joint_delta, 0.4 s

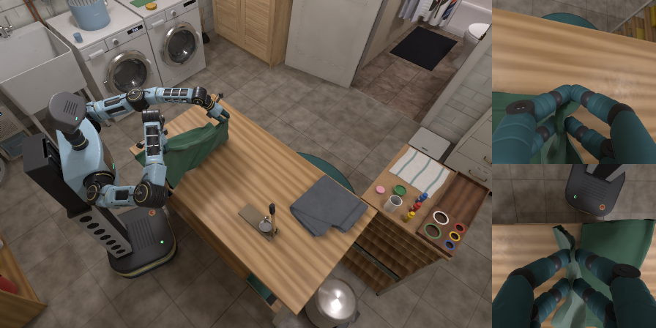R joints 123 42 -86 111 129 -104 -35, 343 -122 288, -9 3 -100, -34 94 6, 0, tips 18 -8 132, 19 8 133, -19 5 133, -19 -10 133. L joints 101 -3 -97 30 -89 65 -31, 723 18 192, 52 -13 -85, 31 -89 33, 0, tips 19 2 131, 19 -7 132, -19 -22 129, -19 -4 128. Torso joints 669. Base. Camera 339 -995 1334, 26 51 -82, 90 -44 1

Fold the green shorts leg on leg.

R498509499503495495495500t500529482i500459469m500461470r500539471 L496484501479500495495501t500476484i500538472m500532484r500474478 B500500500
